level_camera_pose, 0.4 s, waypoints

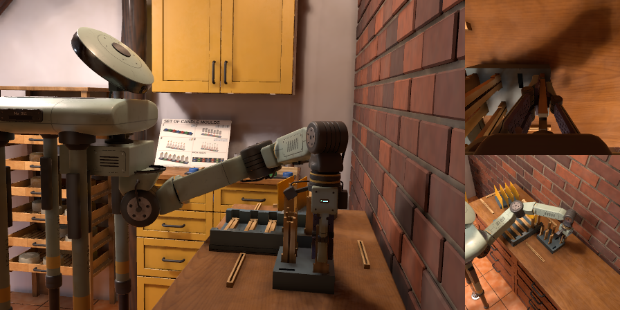R 196 328 1003, 0 100 0, -18 0 -98, 9. Base. Camera 411, 0 12 99, 100 -2 0
R549582501500600500482500402009 B500500500

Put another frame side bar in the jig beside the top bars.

R549570501500600500482500402000
